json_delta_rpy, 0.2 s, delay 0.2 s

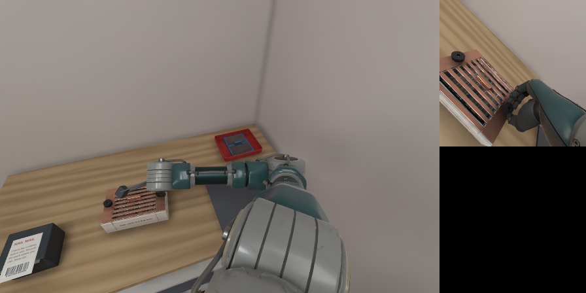R 451 -356 82, 0 0 -100, 79 -61 0, 14, tips 10 31 123, 24 63 125, 6 58 124, -9 40 61, -21 40 55. Base. Head -64 44. Camera 86 -80 691, 31 -65 -69, -90 -43 0

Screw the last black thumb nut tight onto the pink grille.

{"arm": {"position": {"x": 0.3, "y": 0.7, "z": 0.0}, "rotation": {"roll": 0.2, "pitch": 0.2, "yaw": -5.4}, "grip": 0.00, "ring": {"ring_x": 0.1, "ring_y": 0.9, "ring_z": -1.3}, "little": {"little_x": -0.3, "little_y": 0.8, "little_z": -1.0}}}
